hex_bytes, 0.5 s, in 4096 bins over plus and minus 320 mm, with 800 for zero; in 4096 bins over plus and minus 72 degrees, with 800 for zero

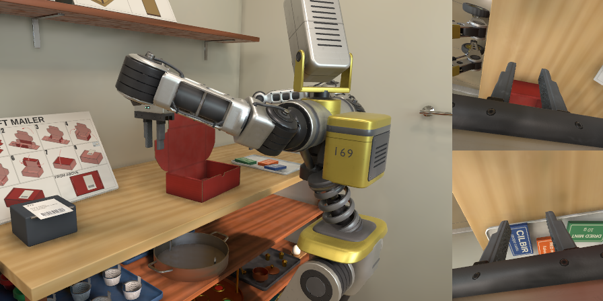R 141 304 1460, 0 100 0, -81 0 59, 51. L -199 204 987, 0 100 0, -83 0 55, 34. Base. Camera 1274, 1 21 98, 100 -3 0

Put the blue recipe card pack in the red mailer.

74E79C83980382D8204EA800800800800800800B05800800800
